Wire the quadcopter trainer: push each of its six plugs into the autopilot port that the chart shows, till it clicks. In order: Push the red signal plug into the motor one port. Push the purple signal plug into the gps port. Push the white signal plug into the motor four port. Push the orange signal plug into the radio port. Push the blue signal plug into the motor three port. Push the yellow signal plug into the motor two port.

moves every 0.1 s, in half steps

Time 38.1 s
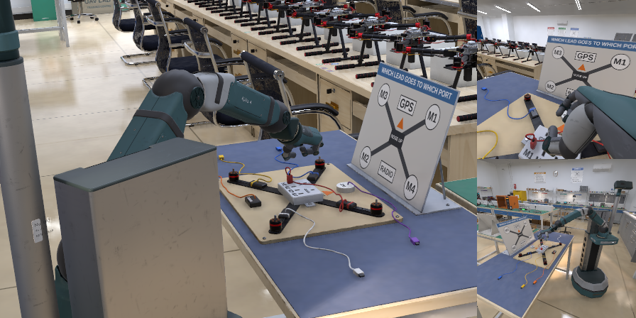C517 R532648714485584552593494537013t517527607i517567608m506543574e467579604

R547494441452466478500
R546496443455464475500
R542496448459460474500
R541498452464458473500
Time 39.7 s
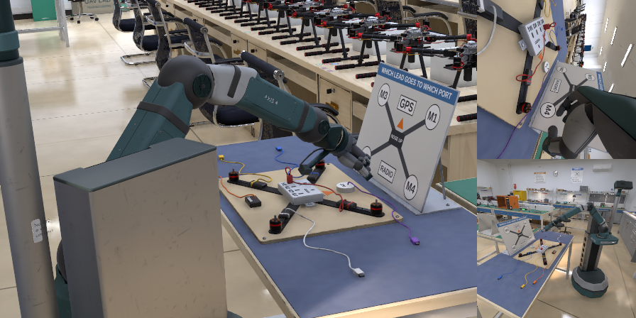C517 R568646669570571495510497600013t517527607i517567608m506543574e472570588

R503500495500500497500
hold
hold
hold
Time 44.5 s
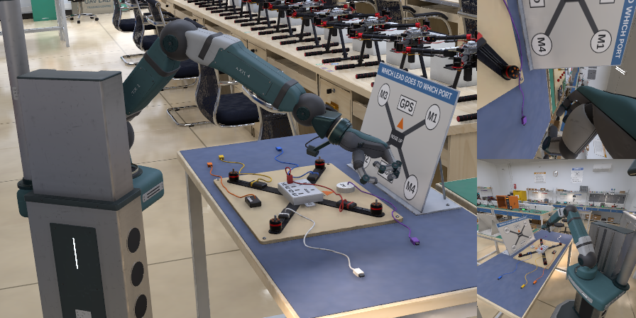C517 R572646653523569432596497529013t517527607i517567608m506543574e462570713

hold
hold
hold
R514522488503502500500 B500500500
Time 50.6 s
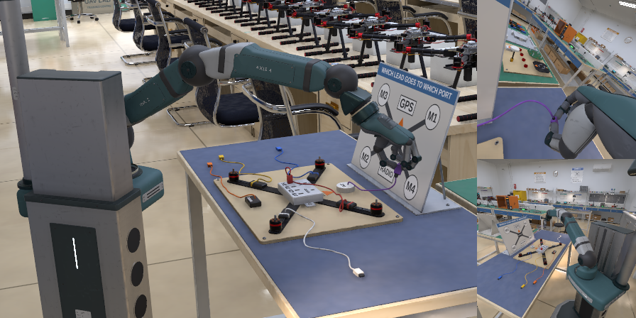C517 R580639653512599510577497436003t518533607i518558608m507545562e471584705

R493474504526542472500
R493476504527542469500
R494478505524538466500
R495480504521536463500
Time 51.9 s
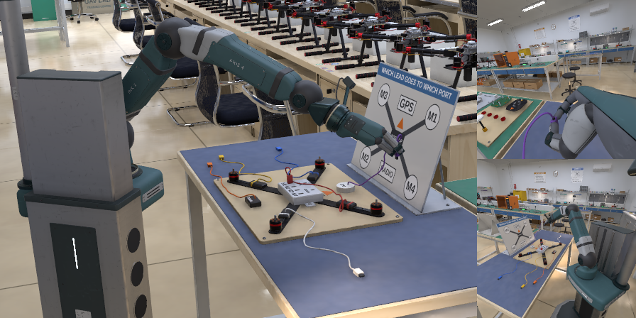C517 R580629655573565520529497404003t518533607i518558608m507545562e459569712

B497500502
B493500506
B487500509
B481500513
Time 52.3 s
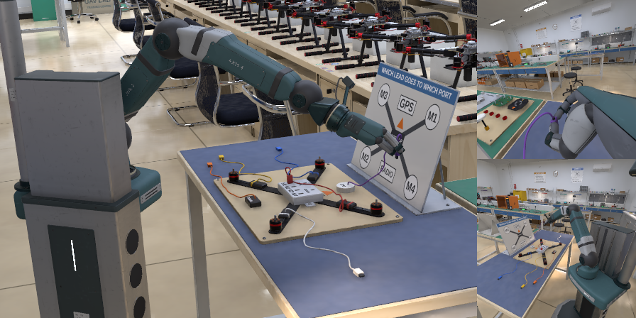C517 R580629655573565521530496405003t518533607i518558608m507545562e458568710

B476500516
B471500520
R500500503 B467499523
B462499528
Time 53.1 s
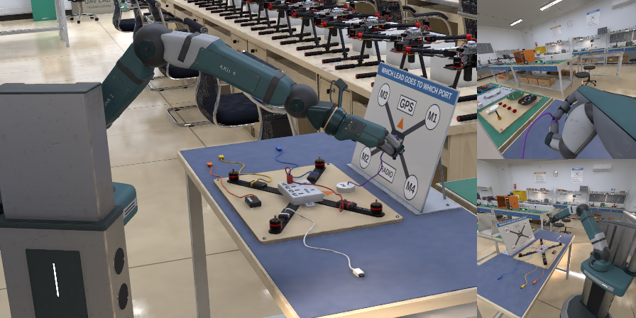C517 R578629654568565534547497412003t518533607i518558608m507545562e449568688

B441498543
B438497545
R500500500 B435497547
B432497548
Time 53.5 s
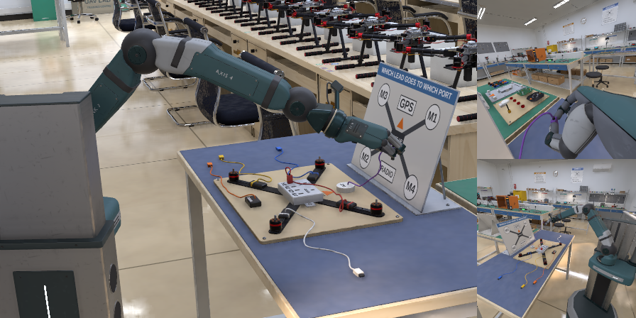C517 R577629653563565543559496419003t518533607i518558608m507545562e445568669

B430497549
B429497551
B428496552
B426496554
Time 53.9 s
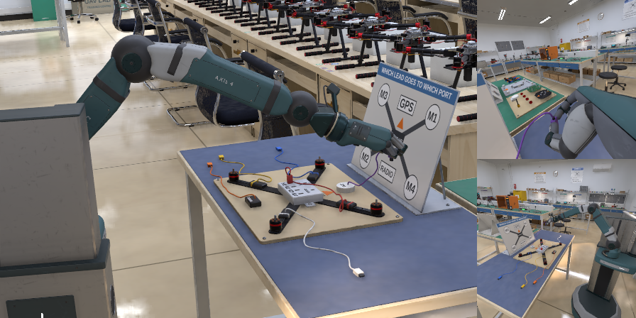C517 R576629652555565552571497430003t518533607i518558608m507545562e443568647

B425496553
B426496552
B426496553
B426496552
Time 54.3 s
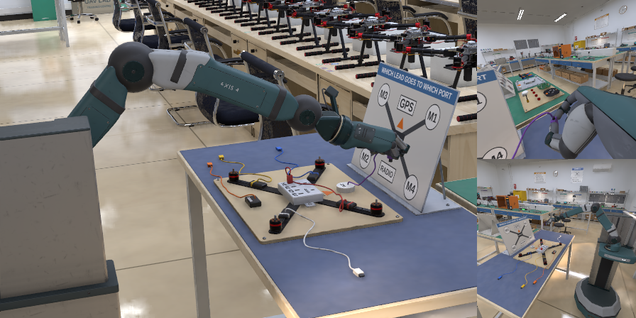C517 R576629651547565559580497440003t518533607i518558608m507545562e444568624

B427496552
B429496551
B431497549
B433497547
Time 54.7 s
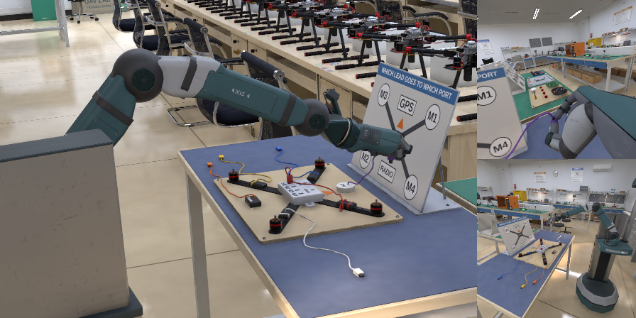C517 R575629648536565567589497455003t518533607i518558608m507545562e450568602

B435497547
B438497545
B441497541
B444497539
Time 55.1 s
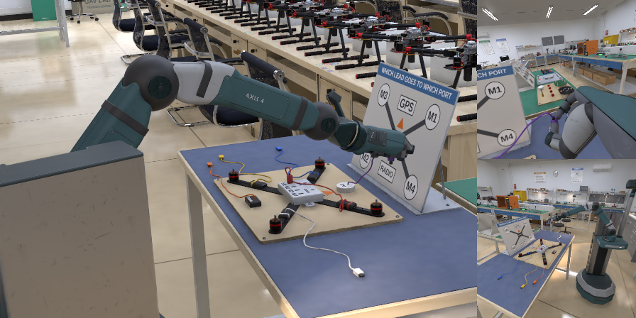C517 R575629647527565571595497468003t518533607i518558608m507545562e457568583

B449498536
B453498532
B457498529
R500500500 B461499526
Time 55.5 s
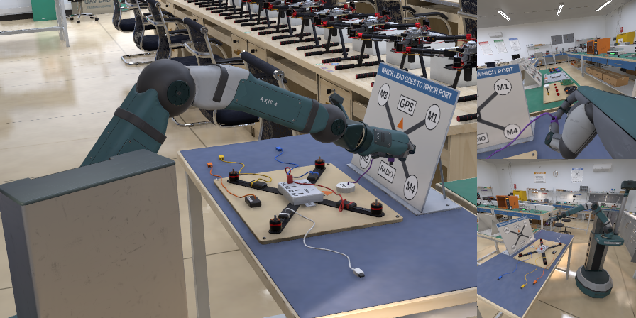C517 R575629646519565573597497478003t518533607i518558608m507545562e465568570

B467499521
B472499519
B476499515
R502500499 B481499511
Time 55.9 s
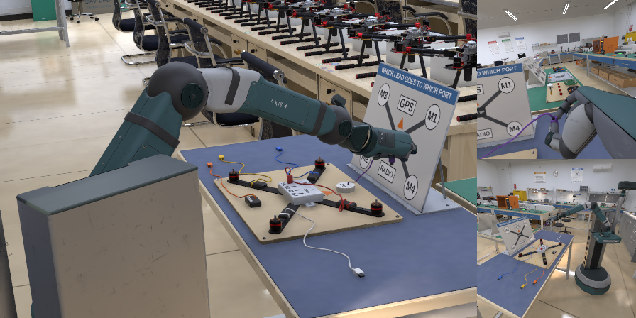C517 R575629645515565574599497483003t518533607i518558608m507545562e470568562

B487499507
B493500504
hold
hold
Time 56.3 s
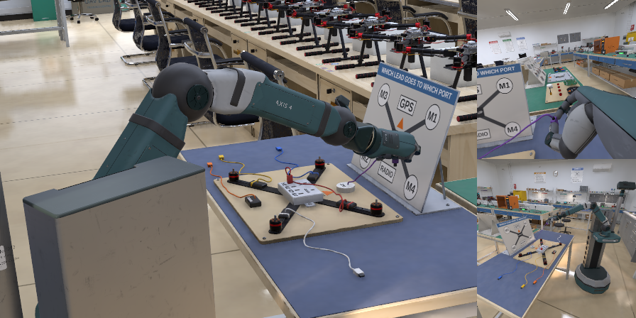C517 R576629644514565574599497484003t518533607i518558608m507545562e472569560

hold
hold
hold
hold
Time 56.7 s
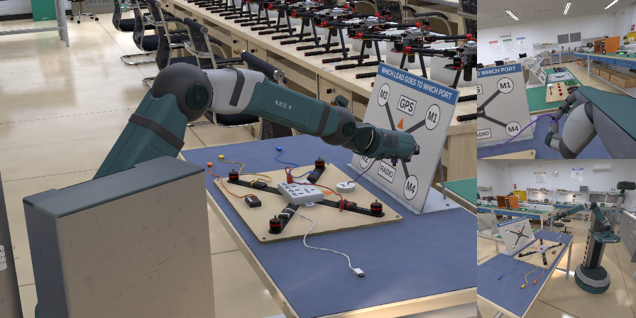C517 R576629644514565574599497484003t518533607i518558608m507545562e472569560

hold
Rt500508495i502492495
hold
hold
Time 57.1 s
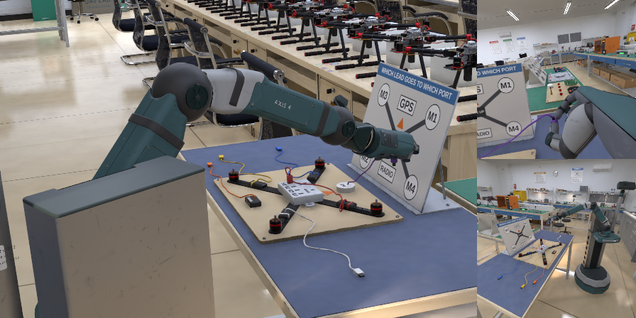C517 R576629645514565574599497484003t517534606i519558608m507545562e472568560

hold
R493500532500496500500
R483500567503492500500
R476504592503488500500
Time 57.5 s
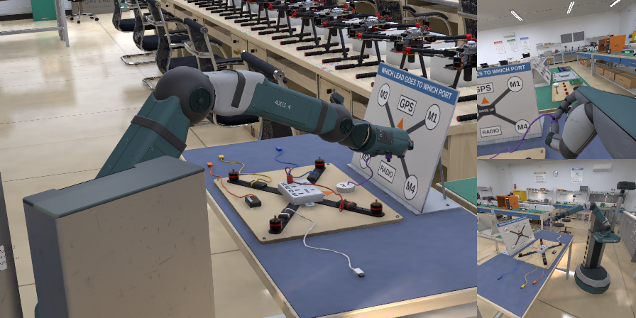C517 R574629652512565575599497487003t517534606i519558608m507545562e473571563

R469506600503488500500t501510495i501490494m500500501
R464508602504486502500t501512494i501488493
R458510602503486500500t502513493i503487492
R454512600503486500500t502515492i503485491
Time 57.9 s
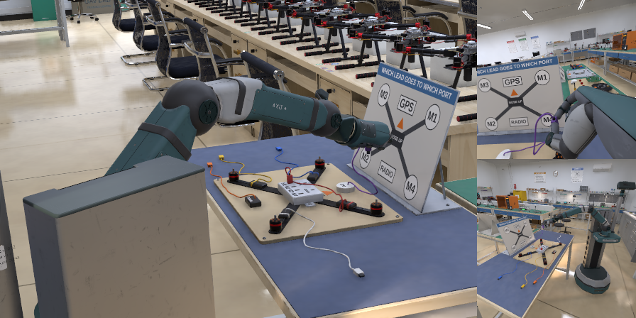C517 R566631676503564577600497499003t517534606i518558608m507545563e474578573

R450514598503486500500t502517490i503484489
R444518595503486500500t502518490i504483489
R439524589503486500500
R434534580502486499500
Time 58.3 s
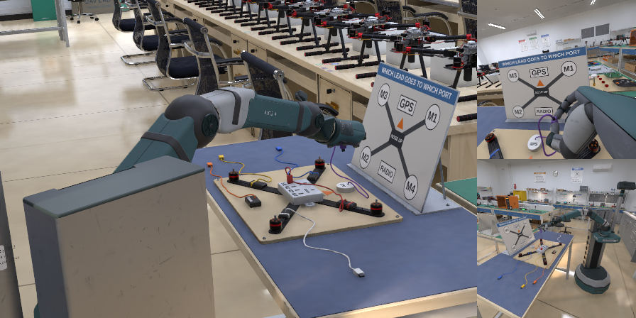C517 R553636696495563578600498509003t516534606i518558609m507545563e473587583

R432544571502486499500
R430552565502488499500t503516491i503484490
R428558564502488499500t503512494i503488493m500500499
R430560560502488499500t502508496i501492495
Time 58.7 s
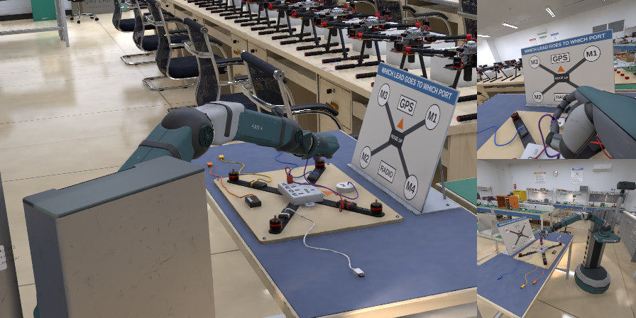C517 R538648710487562577598497519002t517534606i522558609m507545563e470594591

R435560556503490500500
R445554547503492503500i498492495
R460544537503494503500
R477524519
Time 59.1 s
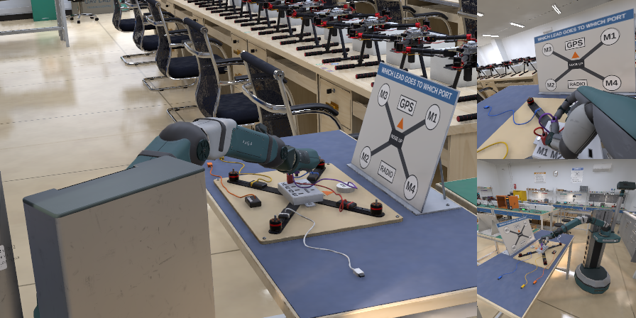C517 R528658719482561577597498524003t517534606i518558608m507545562e467603597

R492508506
hold
hold
R518498503499500498500
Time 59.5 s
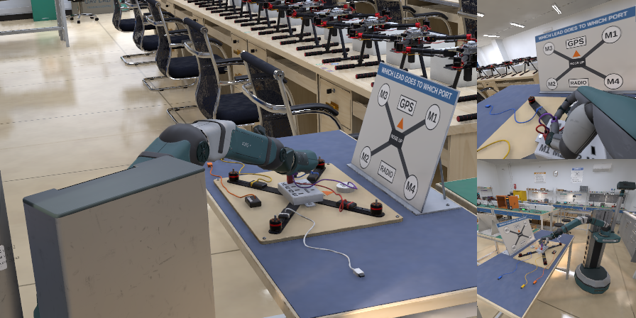C517 R528659720482561577597498524003t517534606i518558608m507545562e467604597

R536498506497502497500
R541500507
R532498507499502498500
R518498503
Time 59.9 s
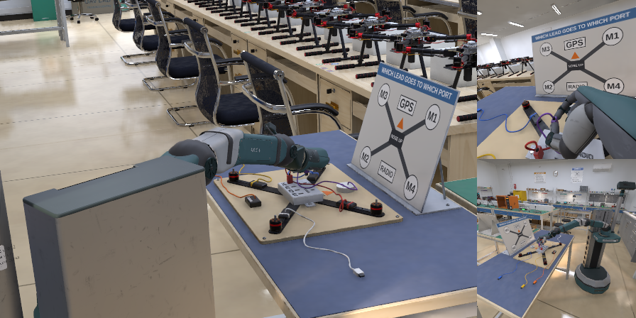C517 R535658721484563576597497523002t517534606i518558608m507545562e470612599

hold
R503500500
hold
hold
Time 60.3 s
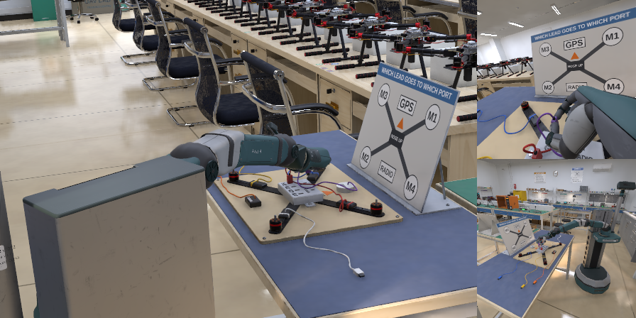C517 R536659721485563577597497522002t517534606i518558608m507545562e471613599

R501510507501500502500
R499520514
R499526511501500502500t502509496m500500501
R498520504t502508497
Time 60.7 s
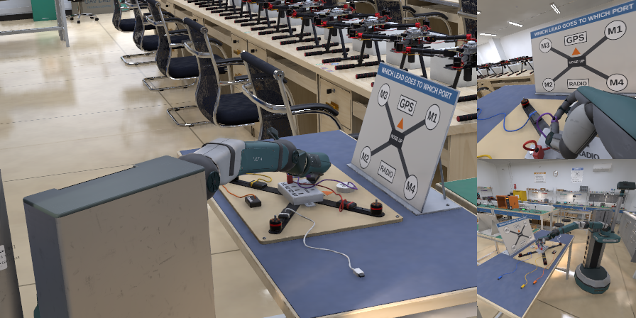C517 R536663723484562577597497522002t517534606i518558608m507545562e471619600

R490512498
R486506496t501508496
R490502498
R496504498500500500500
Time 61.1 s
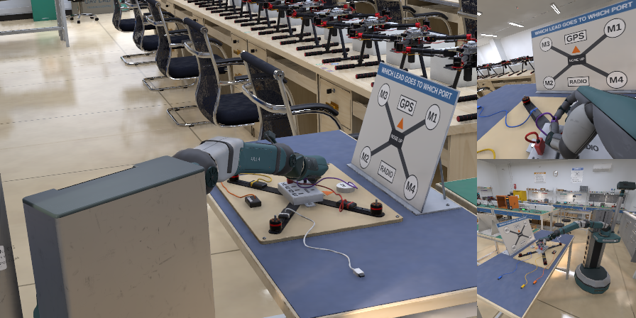C517 R534664723484561577597497523003t517534606i518558608m507545563e470617600

R500506500
R500506500
hold
Rt501509496
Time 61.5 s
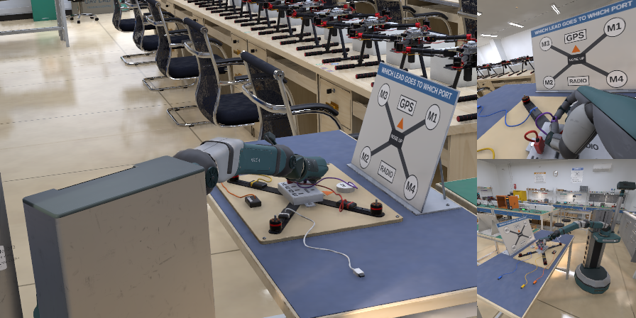C517 R534665723484561577597497523003t518534606i518558608m507545563e470617600

Rt501511495i502490494
Rt501512494i502488493
Rt502515492i503486491
R498506501t502517491i504484490
R498508501t502518490
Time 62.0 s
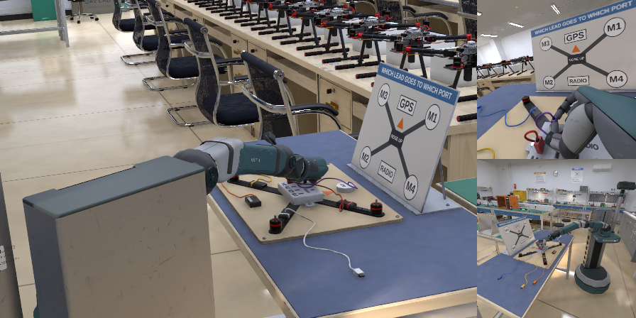C517 R534665723484561577597497523003t518534606i518558608m507545563e470617600

R498510501
R498512501
R498514501
R498516501
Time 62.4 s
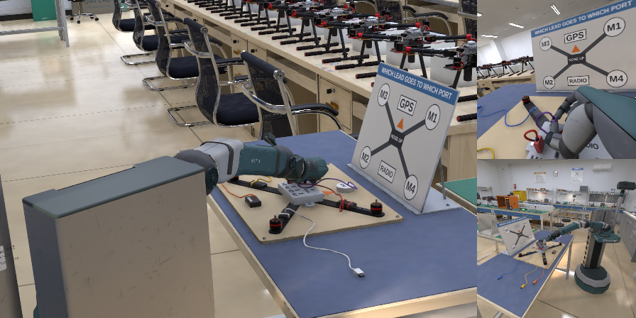C517 R534665723484561578597497523003t518534606i518558608m507545563e470617600

R497518503
R497520503
R497520503
R497522500
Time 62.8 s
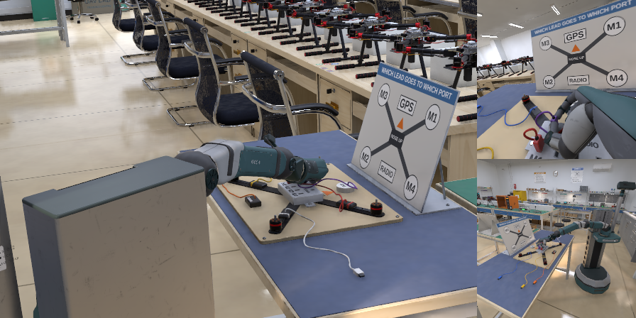C517 R534666723484561578597497523003t519534606i518558608m507545563e470618600

R498524501
R497526503
hold
hold
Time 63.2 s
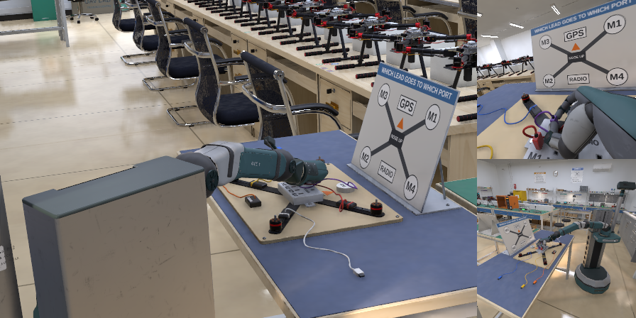C517 R534667723484561578597497523003t519534606i518558608m507545563e470618600

hold
R500510500
R500504500500500500500
R500498500
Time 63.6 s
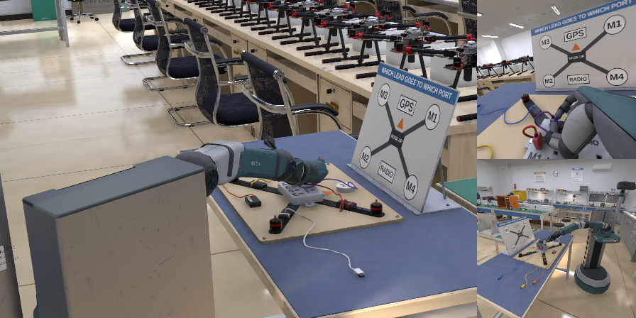C517 R534667723484561578597497523003t519534606i518558608m507545563e470618600

R500496500
R500494500t499516491i503484490
Rt498512494i502488493m500500499
hold
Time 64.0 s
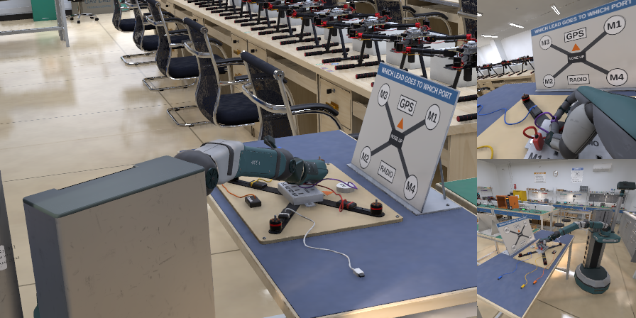C517 R534666723484561578597497523003t517534607i518558609m507545563e470617600

Rt500513492i503486491
Rt501515491i503485490
hold
Rt501507497i501493496
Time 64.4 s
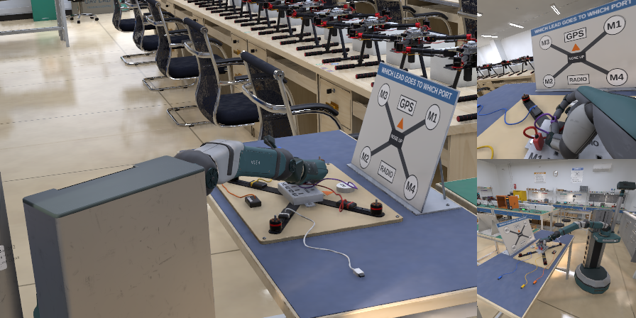C517 R534666723484561578597497523003t517534607i520558609m507545562e470617600

Rt500499500i499500500
Rt500497500i499503500
Rt500496501i499505500
hold
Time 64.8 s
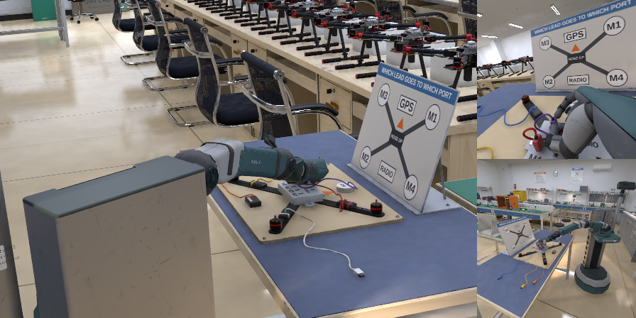C517 R534666723484561578597497522008t517530607i519561609m507545562e470617600

Rt500499500i499503500m500500501
Rt500501499i499501499m500499505
Rm500500507
R500492500t501501499m500500506
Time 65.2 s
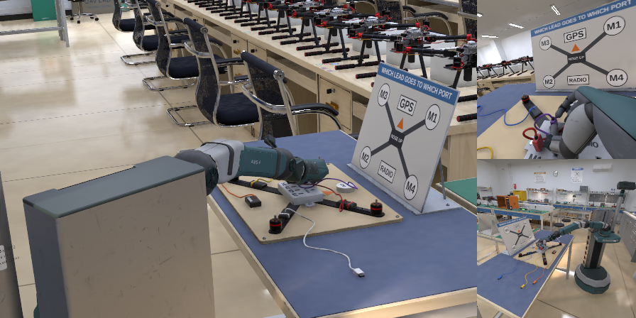C517 R534666723484561578597497523008t517531607i518563608m507544567e470617600

R500478500t501498500i500502500m500500506
R500462500t500497500i499504500m500499505
R499452498m500499504
R499444496497500500500i500502500
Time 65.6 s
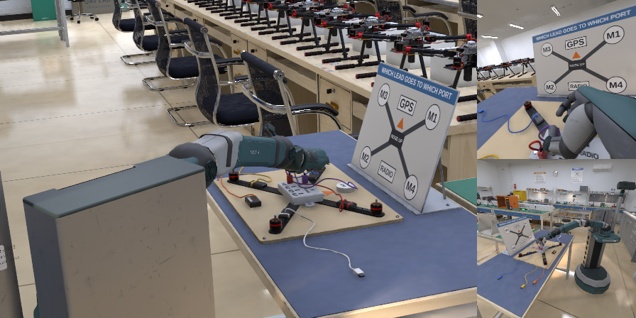C517 R534657723484561578597497523012t517528606i517566608m507544573e470614599

R501436489494498500500t500499500m500500501
R506446461482496494500
R510466423465490490500
R513482402454484486500
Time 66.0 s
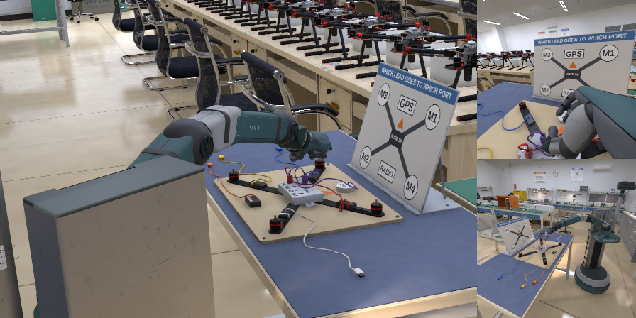C517 R536648711484574565596496528013t517527606i518567608m507544574e469600594

R514490396453480485500
R514496399453476482500
R514496399455470481500
R514496399455466478500
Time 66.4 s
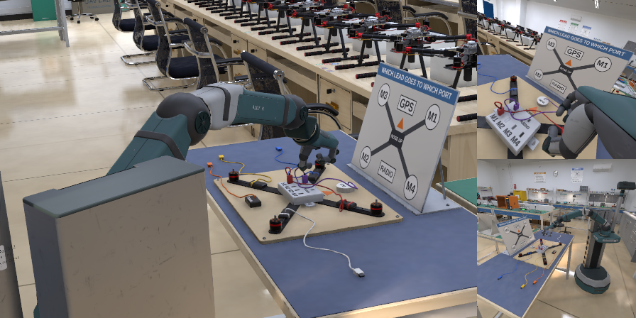C517 R538648688486593534588496547013t517527606i518567608m507544574e469586585

R513496402456462477500
R513498405459458474500
R513500407464456473500
R514498409468456469500
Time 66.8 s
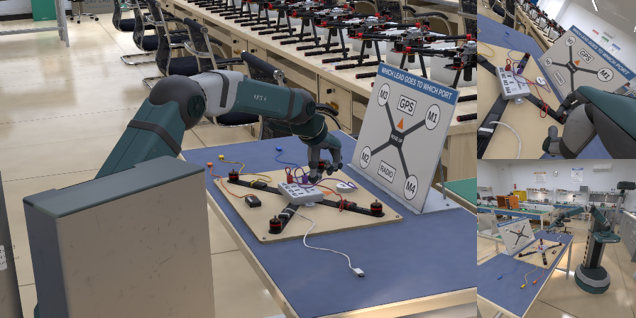C517 R541648666500600505568496573013t517527606i518567608m507544574e468577577

R513498410473456468500
R513500407473458465500
R512500406476458463500
R513498402478462459500
